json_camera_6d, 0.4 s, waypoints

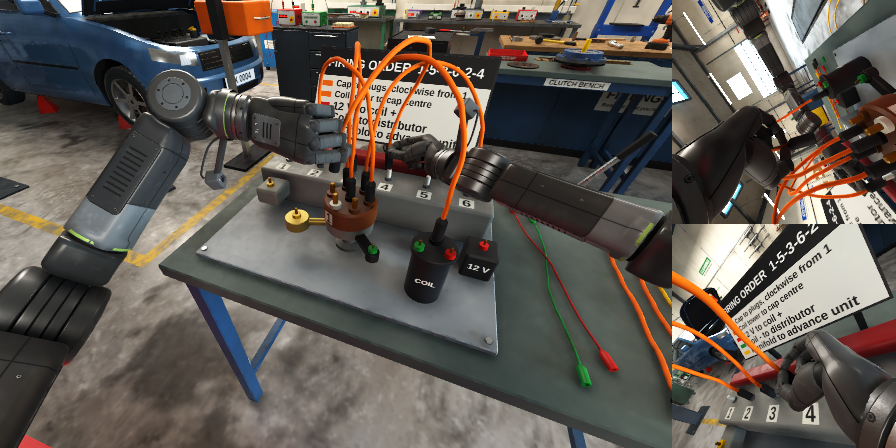R 117 -166 623, -85 -10 52, 49 -52 70, 0, tips 18 38 108, 19 53 110, 7 46 62, -10 44 56, -22 42 51. L 14 -125 423, 82 -19 54, -55 -53 64, 0, tips 18 -36 106, 20 -54 108, 7 -46 62, -10 -43 56, -22 -42 50. Base. Head 0 30. Camera 448, 0 -77 -64
{"right": {"position": [0.117, -0.166, 0.623], "rotation": [-0.201, -0.846, -0.493, 0.487, -0.523, 0.699], "gripper": 0.000, "thumb": [0.018, 0.038, 0.108], "index": [0.019, 0.053, 0.110], "middle": [0.007, 0.046, 0.062], "ring": [-0.010, 0.044, 0.056], "little": [-0.022, 0.042, 0.051]}, "left": {"position": [0.014, -0.125, 0.423], "rotation": [-0.166, 0.826, 0.539, -0.553, -0.530, 0.643], "gripper": 0.000, "thumb": [0.018, -0.036, 0.106], "index": [0.020, -0.054, 0.108], "middle": [0.007, -0.046, 0.062], "ring": [-0.010, -0.043, 0.056], "little": [-0.022, -0.042, 0.050]}, "base": [0.000, 0.000, 0.000], "head": [-0.002, 0.523]}

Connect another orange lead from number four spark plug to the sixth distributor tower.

{"right": {"position": [0.115, -0.166, 0.625], "rotation": [-0.310, -0.856, -0.413, 0.493, -0.517, 0.700], "gripper": 0.000, "thumb": [0.022, 0.064, 0.087], "index": [0.025, 0.028, 0.087], "middle": [0.007, 0.046, 0.062], "ring": [-0.010, 0.044, 0.055], "little": [-0.021, 0.042, 0.051]}, "left": {"position": [0.014, -0.125, 0.423], "rotation": [-0.166, 0.826, 0.538, -0.553, -0.530, 0.643], "gripper": 0.000, "thumb": [0.019, -0.050, 0.098], "index": [0.021, -0.040, 0.099], "middle": [0.007, -0.045, 0.062], "ring": [-0.011, -0.043, 0.055], "little": [-0.022, -0.042, 0.051]}, "base": [0.000, 0.000, 0.000], "head": [-0.004, 0.525]}
